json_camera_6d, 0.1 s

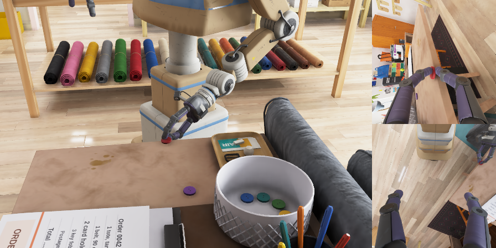R -291 -327 1022, 0 87 50, 59 40 -70, 126, tips 0 -74 146, 0 74 147. L -51 35 1014, -65 68 -33, 14 54 83, 3, tips 0 9 147, 0 -10 147. Camera 538, 0 -87 -49
{"right": {"position": [-0.291, -0.327, 1.022], "rotation": [0.809, -0.296, 0.508, 0.588, 0.400, -0.703], "gripper": 0.126, "thumb": [0.000, -0.074, 0.146], "index": [0.000, 0.074, 0.147]}, "left": {"position": [-0.051, 0.035, 1.014], "rotation": [-0.744, -0.495, 0.449, 0.140, 0.541, 0.829], "gripper": 0.003, "thumb": [0.000, 0.009, 0.147], "index": [0.000, -0.010, 0.147]}}

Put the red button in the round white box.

{"right": {"position": [-0.291, -0.327, 1.022], "rotation": [0.809, -0.295, 0.508, 0.588, 0.399, -0.704], "gripper": 0.126, "thumb": [0.000, -0.074, 0.146], "index": [0.000, 0.074, 0.147]}, "left": {"position": [-0.052, 0.032, 1.012], "rotation": [-0.744, -0.495, 0.449, 0.140, 0.541, 0.829], "gripper": 0.000, "thumb": [0.000, 0.000, 0.142], "index": [0.000, 0.004, 0.141]}}
